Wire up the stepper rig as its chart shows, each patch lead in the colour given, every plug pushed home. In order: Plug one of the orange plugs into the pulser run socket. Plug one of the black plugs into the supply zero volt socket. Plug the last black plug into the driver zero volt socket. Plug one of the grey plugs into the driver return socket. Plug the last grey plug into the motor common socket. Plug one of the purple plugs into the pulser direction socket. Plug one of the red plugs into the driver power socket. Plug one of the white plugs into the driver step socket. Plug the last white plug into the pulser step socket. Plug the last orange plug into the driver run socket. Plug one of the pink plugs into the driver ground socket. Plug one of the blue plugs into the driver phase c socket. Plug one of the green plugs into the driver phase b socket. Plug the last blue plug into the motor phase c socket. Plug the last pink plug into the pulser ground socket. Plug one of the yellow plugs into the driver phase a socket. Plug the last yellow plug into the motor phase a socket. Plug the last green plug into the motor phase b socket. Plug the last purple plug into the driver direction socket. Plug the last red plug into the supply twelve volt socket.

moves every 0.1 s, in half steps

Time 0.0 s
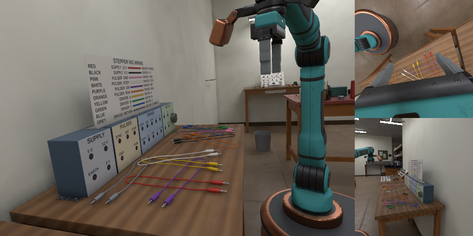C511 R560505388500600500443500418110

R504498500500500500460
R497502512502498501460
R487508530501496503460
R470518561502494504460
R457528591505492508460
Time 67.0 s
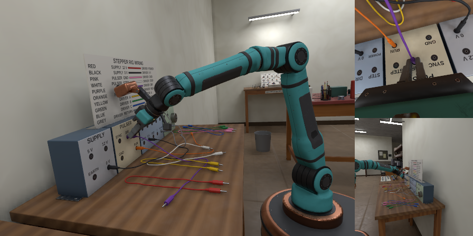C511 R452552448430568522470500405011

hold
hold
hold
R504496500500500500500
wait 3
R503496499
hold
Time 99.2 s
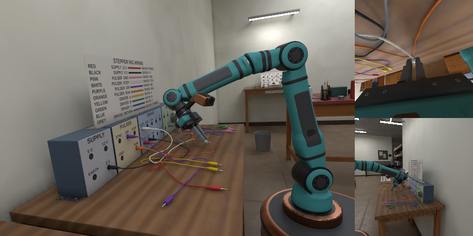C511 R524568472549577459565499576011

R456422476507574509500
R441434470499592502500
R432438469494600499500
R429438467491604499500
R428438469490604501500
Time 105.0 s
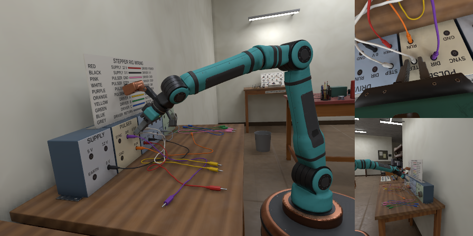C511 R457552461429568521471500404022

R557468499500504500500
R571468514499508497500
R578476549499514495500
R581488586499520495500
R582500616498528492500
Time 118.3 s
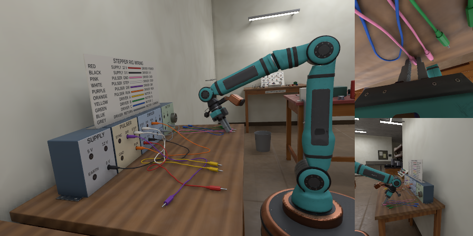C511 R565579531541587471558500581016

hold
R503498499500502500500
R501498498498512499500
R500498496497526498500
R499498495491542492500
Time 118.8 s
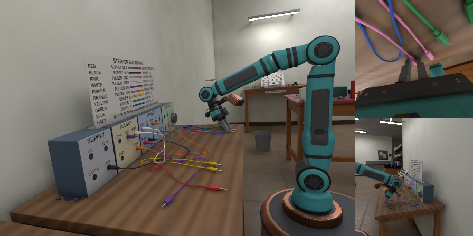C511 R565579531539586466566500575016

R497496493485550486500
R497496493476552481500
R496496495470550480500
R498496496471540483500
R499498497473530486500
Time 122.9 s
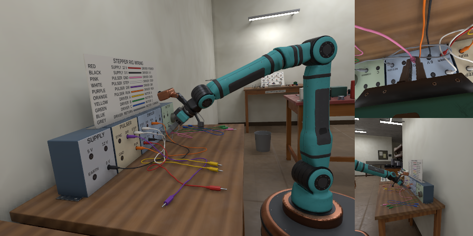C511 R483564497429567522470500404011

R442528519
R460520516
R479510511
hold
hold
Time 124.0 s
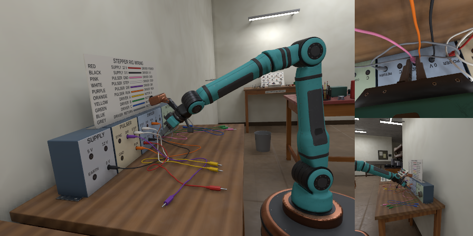C511 R473569500428566523470500405011

R488498504
R488498504
hold
hold
hold
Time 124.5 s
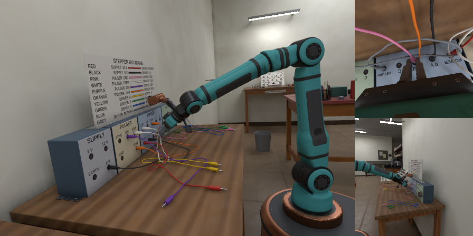C511 R471568501428566523469500405011

hold
R491500504
R483500506
R475500506
R477500507
R481500505
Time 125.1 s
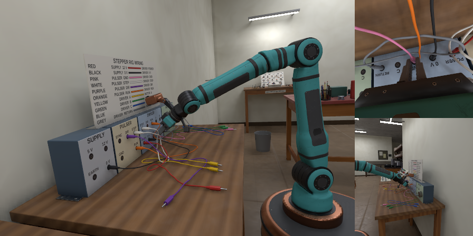C511 R469568502429566523469500405011

R486500503
R496500500
R501500498
hold
hold
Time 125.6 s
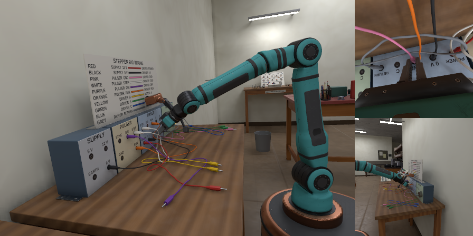C511 R469568502428566523469500405011

R503496499
hold
hold
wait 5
R503496499500500500514
R503496499500500500511
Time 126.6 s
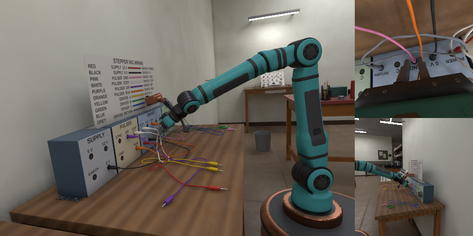C511 R469568502428566523469500405024

hold
R514500497
R534498490
R559492487
R576484490
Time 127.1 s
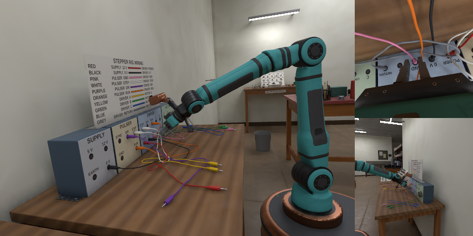C511 R475568500428566523469500405022

R584476520499504497500
R579474563498508496500
R569474607497512493500
R562472635496516491500
R560474650496520491500
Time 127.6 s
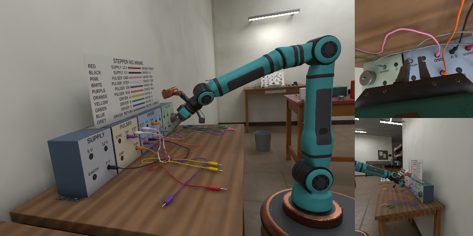C511 R491563519433569527462500407022

R559478654496524488500
R560482657494528487500
R560488657491534483500
R562498658490538482500
R564508657487544478500
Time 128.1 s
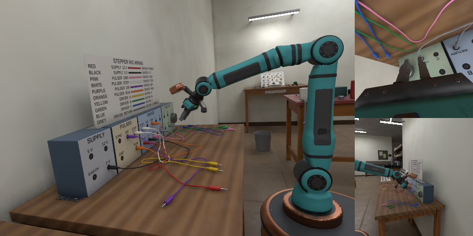C511 R503561553449578535442499419022

R565512653486546480500
R563516647485548479500
R554514623486542485500
R543512596489532487500
R530508560493522491500
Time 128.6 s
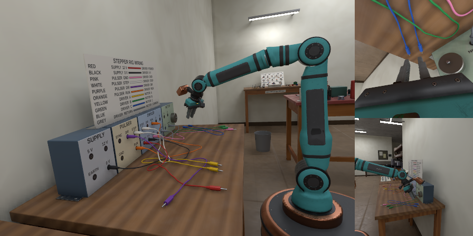C511 R515564581471588538420499440022

R517504531
R507500511
hold
hold
hold
R500512504512500507500
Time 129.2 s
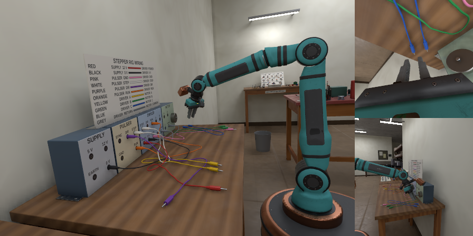C511 R516565584473588539418500443022

R498528508521498515500
R497544512533498522500
R496550514539496528500
R495550509536496526500
R496546502524496519500
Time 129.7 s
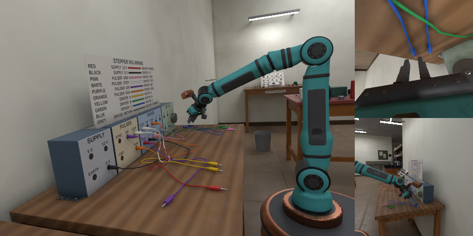C511 R515574587460572557419501441022

R498532499513498510500
R500516500504498505478
R503504499
hold
hold
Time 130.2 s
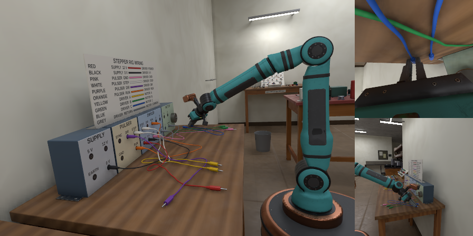C511 R515578587456567559420500440011

hold
hold
R504478498502498501500
R504456493502494501500
R505430480500488500500
R505418461500484500500
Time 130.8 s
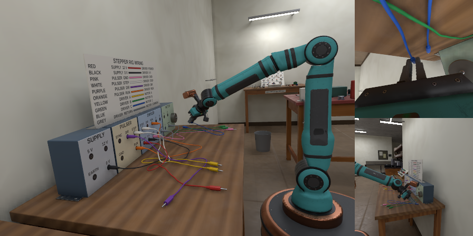C511 R515570585453567558423500437011

R494424424500478500500
R483438388500474500500
R473452363500470500500
R470458352500468500500
R470468347499466502500
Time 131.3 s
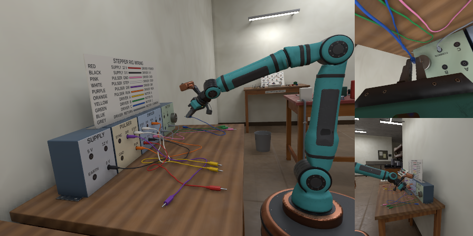C511 R511558559442566548437501422011

R473476342497466501500
R470486340497466501500
R468494339497468501500
R469502342497468501500
R470510347497468501500
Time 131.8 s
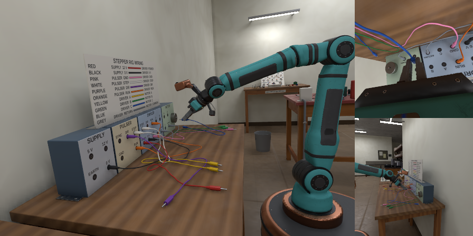C511 R504556524433567532458501409011

R461518374498472499500
R449528406498478499500
R432536450497486501500
R422540482499490502500
R421540507
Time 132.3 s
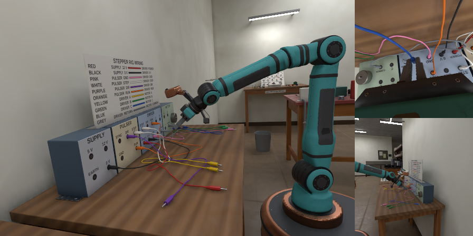C511 R491563509429567522470500404011

R430536516
R441528521
R452524518
R468514514
R484506507
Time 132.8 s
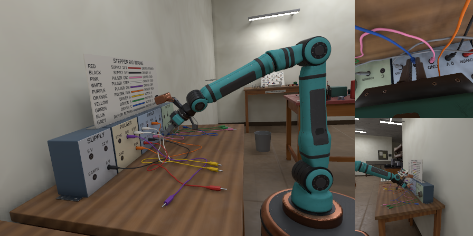C511 R479569512429567522471500404011

hold
R502498501
hold
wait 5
R503496502
hold
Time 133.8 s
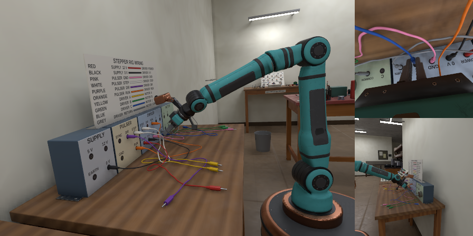C511 R479569512429567522471500404011

hold
hold
R497494501499502497500
R495490501
R489492503
R488494504
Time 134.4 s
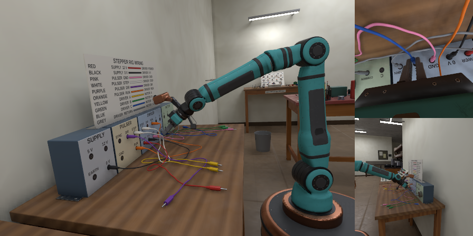C511 R478569513430568522470500405011

R487496506
R488496504
R493496503
hold
hold
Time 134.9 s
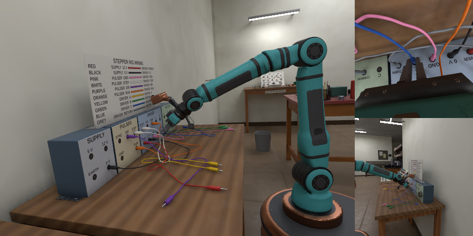C511 R475569513430568522470500405011

R492498505
R485498505
R479498508
R479498508
R481498508
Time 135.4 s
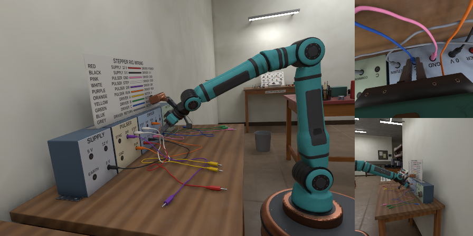C511 R473569514430568522470500405011

hold
R496496502
R500496500
R502496501
hold
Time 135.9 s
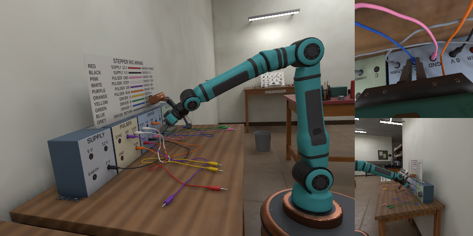C511 R472569514430568522470500405011

R502496501
hold
hold
R502496501500500500515
R502496501500500500511
hold
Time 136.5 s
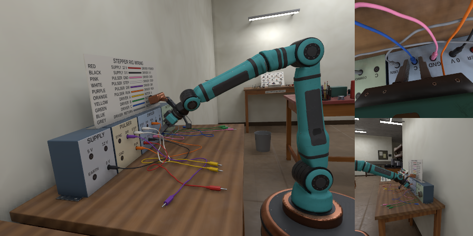C511 R472569514430568522470500405022

hold
R512496496499500502509
R529494490
R558488485500504500500
R584482485500510500500
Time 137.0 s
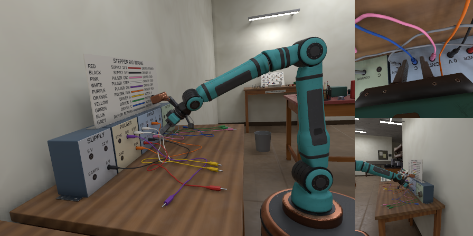C511 R476568513430568522470500405031

R598474503498528496500
R603464531497554493500
R600458559494578490500
R601454577493596489500
R602452582490604489500
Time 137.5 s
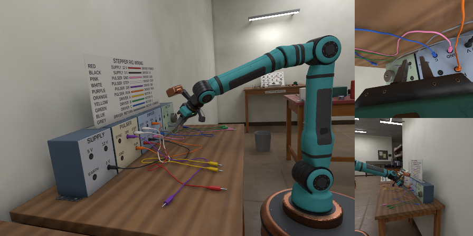C511 R498561520448572546433499425031

R606450580489608491500
R608452574488608493500
R611462571488608493500
R611478568487608495500
R607494566486608496500
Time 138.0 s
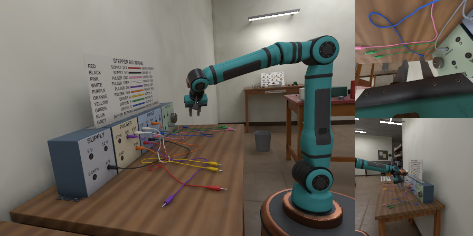C511 R522552537497580560400498498031

R604508564486608501500
R602524563486608501500
R603532562486608503500
R603538562487606506500
R599538557490604508500
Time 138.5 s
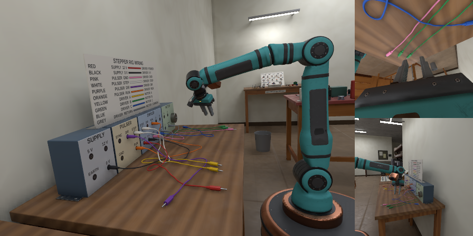C511 R544558551536586536431499572031

R591536554492598509500
R575532547495584509500
R557524537497566505500
R537514524498544503500
R519506511
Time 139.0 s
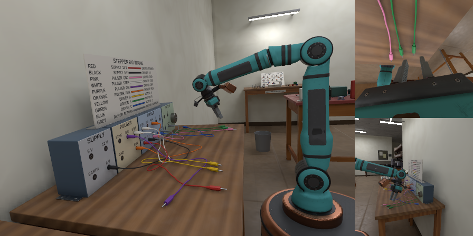C511 R559565561543590507484500599031

R509502505500508500500
R503500499500502500500
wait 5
R501498498
hold
hold
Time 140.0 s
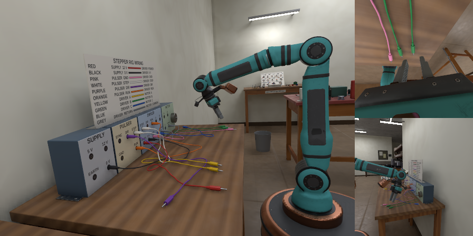C511 R560565562543590506487500599031

R504512500501500487491
R506528501502502473500
R510550503505504456500
R512558503507504449500
R513556501505504456500
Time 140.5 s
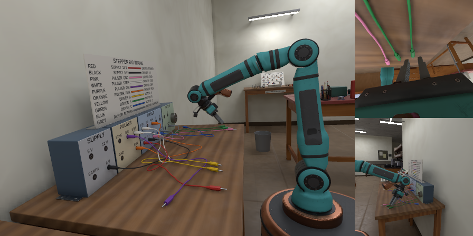C511 R562574562565575507489499599022

R507542500503502472500
R506522501
R503508502500500496478
hold
hold
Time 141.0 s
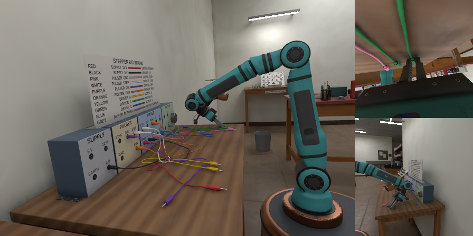C511 R562578562572569507490500600011

hold
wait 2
R503478499498496511500
R503456499497492521500
R500432496496480530500
R492426490495468532500
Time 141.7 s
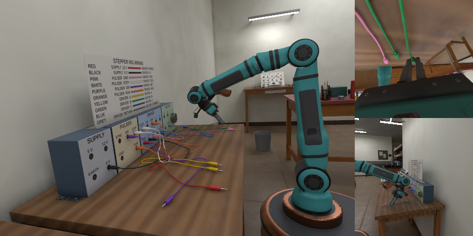C511 R562571562562578510483501598011

R469438482497444521500
R446454473499424509500
R422470463503406499500
R409476457506396494500
R402478453508390495500
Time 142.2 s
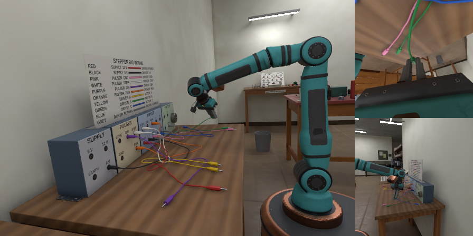C511 R547562555541580544427500568011

R400480449508388495500
R396480447508388498500
R394480444510388499500
R390478442510388503500
R390478439509386505500
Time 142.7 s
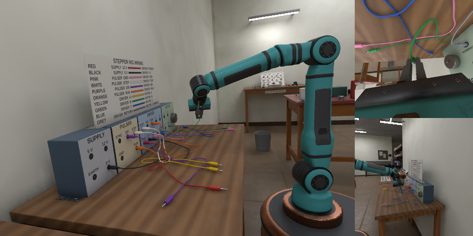C511 R524558543494575566401501489011

R389478436508386507500
R391476433508388507500
R401478436507394509500
R409480438504400509500
R412484448503412511500
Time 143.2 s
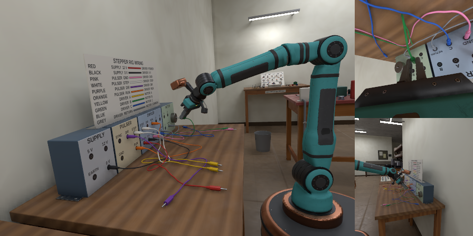C511 R501554528444571543440501420011

R408486455501422510500
R410492472500442507500
R418500493500466504500
R440504506500486504500
R467504508
